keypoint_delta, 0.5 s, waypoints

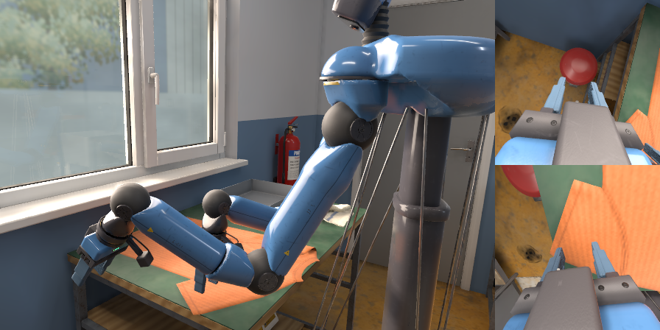R -98 499 863, -12 99 -2, 48 7 88, 54. L -340 393 712, -52 82 24, 42 0 91, 45. Base. Camera 546, 0 20 98, 100 -2 0

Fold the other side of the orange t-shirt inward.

R471527481524508507528496505 L499500500501501500501501500 B500500500
